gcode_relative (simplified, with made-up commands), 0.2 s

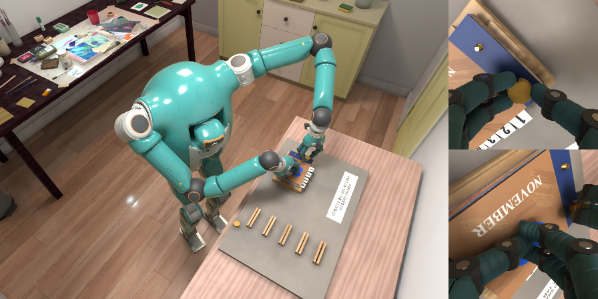R 385 237 71, 6 65 -76, 7 76 65, 0, tips 0 0 143, 12 4 146, -12 3 146. L 381 336 84, 0 1 -100, 46 89 1, 13, tips 0 15 146, 12 -15 146, -12 -16 146. Base. Camera 774 -450 1100, -49 40 -77, 63 78 0

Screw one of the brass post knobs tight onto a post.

T1 M100 (thumb) 0.0 -5.1 2.4
T1 M100 (index) 0.0 3.2 1.5
T1 M100 (middle) 0.0 4.2 2.4
T2 G91 G1 X0.8 Y-0.7 Z-0.3 A-0.1 B-0.1 C-24.6 S0.3
